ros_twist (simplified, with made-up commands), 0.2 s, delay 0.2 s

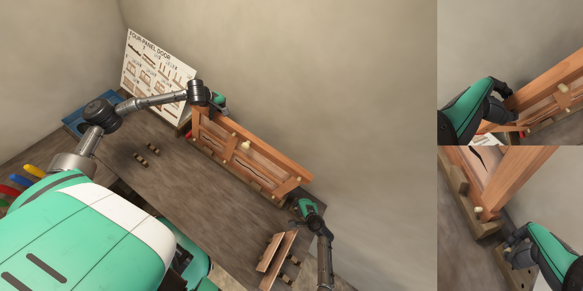R 579 -394 48, 11 -2 -99, 87 49 9, 2, tips 15 37 123, 24 54 125, 6 55 125, -10 43 56, -22 42 51. L 581 131 330, 1 0 -100, -100 1 -1, 26, tips 12 -24 127, 23 -65 124, 6 -65 124, -10 -40 61, -21 -40 55. Base. Camera 139 -117 964, 45 21 -87, 59 -80 12

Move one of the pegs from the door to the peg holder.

right_twist: {linear: {x: -0.001, y: 0.000, z: 0.006}, angular: {x: 0.00, y: 0.00, z: 0.00}}
right_gripper: {position: 0.032}
right_thumb: {thumb_x: -0.002, thumb_y: -0.030, thumb_z: -0.001}
right_index: {index_x: 0.000, index_y: 0.028, index_z: -0.004}
right_middle: {middle_x: 0.000, middle_y: 0.028, middle_z: 0.001}
right_ring: {ring_x: 0.000, ring_y: 0.007, ring_z: -0.001}
right_little: {little_x: -0.001, little_y: -0.005, little_z: 0.018}
left_twist: {linear: {x: 0.000, y: 0.000, z: 0.000}, angular: {x: 0.00, y: 0.00, z: 0.00}}
left_gripper: {position: 0.011}
left_thumb: {thumb_x: 0.000, thumb_y: 0.000, thumb_z: 0.000}
left_index: {index_x: 0.000, index_y: 0.000, index_z: 0.000}
left_middle: {middle_x: 0.000, middle_y: 0.000, middle_z: 0.000}
left_ring: {ring_x: 0.000, ring_y: 0.000, ring_z: 0.000}
left_little: {little_x: 0.000, little_y: 0.000, little_z: 0.000}
cmd_vel: {linear: {x: 0.000, y: 0.000}, angular: {z: 0.00}}
